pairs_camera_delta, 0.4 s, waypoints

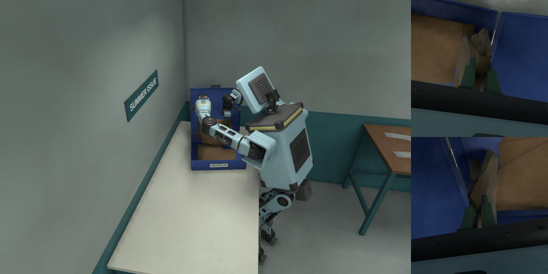R 155 -122 2065, -6 71 70, 4 70 -71, 8. L -26 -128 2073, -2 70 71, 2 -71 70, 14. Base. Camera 1292, 1 -84 -55

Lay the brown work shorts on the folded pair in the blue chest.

R: position x=+1 y=+114 z=+0 rotation rx=+4.1 ry=+0.4 rz=+0.5 grip=-3 | L: position x=+0 y=+113 z=+0 rotation rx=+4.1 ry=-0.1 rz=+0.1 grip=-6 | base forward=+0 left=+0 turn_left=+0.0
